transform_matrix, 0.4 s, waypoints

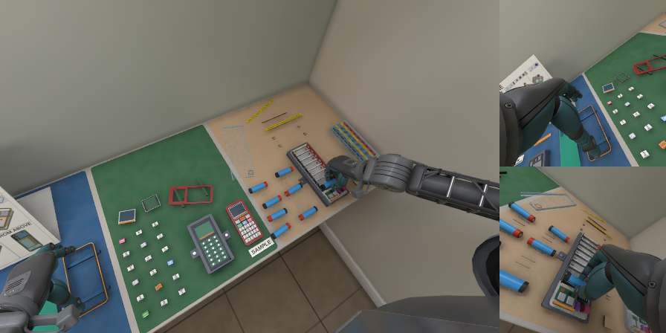R 293 -376 861, -9 -1 -100, 99 -8 -9, 6, tips 16 31 125, 16 60 126, 7 45 63, -10 43 56. L 368 312 980, 0 1 -100, -100 0 0, 96, tips 15 12 123, 21 -106 124, 4 -106 125, -13 -107 122. Base. Camera 184 50 1499, 39 -30 -87, -51 -86 7
right matrix: 0.080 0.993 -0.088 0.293 0.997 -0.081 -0.013 -0.376 -0.020 -0.086 -0.996 0.861; gripper: 0.006; thumb: 0.016 0.031 0.125; index: 0.016 0.060 0.126; middle: 0.007 0.045 0.063; ring: -0.010 0.043 0.056
left matrix: -0.001 -1.000 0.002 0.368 -1.000 0.001 0.007 0.312 -0.007 -0.002 -1.000 0.980; gripper: 0.096; thumb: 0.015 0.012 0.123; index: 0.021 -0.106 0.124; middle: 0.004 -0.106 0.125; ring: -0.013 -0.107 0.122
base: 0.000 0.000 0.000

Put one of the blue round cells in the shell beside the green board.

right matrix: 0.017 0.999 -0.036 0.292 1.000 -0.017 -0.001 -0.374 -0.001 -0.036 -0.999 0.874; gripper: 0.011; thumb: 0.017 0.028 0.125; index: 0.017 0.063 0.126; middle: 0.007 0.045 0.065; ring: -0.010 0.043 0.058
left matrix: -0.001 -1.000 0.002 0.368 -1.000 0.001 0.006 0.312 -0.006 -0.002 -1.000 0.980
